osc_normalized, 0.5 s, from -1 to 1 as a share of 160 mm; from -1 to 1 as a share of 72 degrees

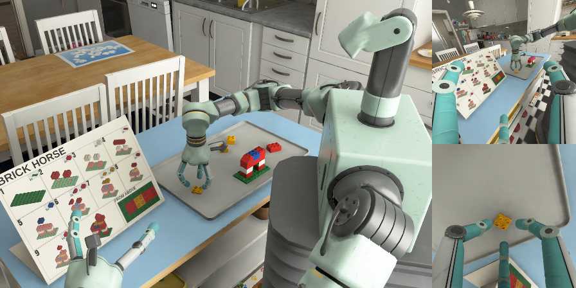R 451 -285 870, 0 0 -100, 3 100 0, 47, tips 0 -32 147, 27 16 147, -27 16 146. L 486 233 1116, 11 -98 -14, -91 -16 38, 142, tips 0 82 147, 71 -41 147, -71 -41 147. Base. Camera 203 729 1676, 15 -83 -54, -98 -19 1

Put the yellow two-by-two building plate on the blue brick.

[0.001, 0.002, -0.163, 0.000, -0.004, 0.010, 0.85, 0.000, 0.118, 0.002, -0.087, -0.050, 0.004, 0.090, -0.051, 0.006, 0.000, 0.000, 0.000, 0.000, 0.000, 0.000, -1.00, 0.000, 0.000, 0.000, 0.000, 0.000, 0.000, 0.000, 0.000, 0.000, 0.000, 0.000, 0.000]
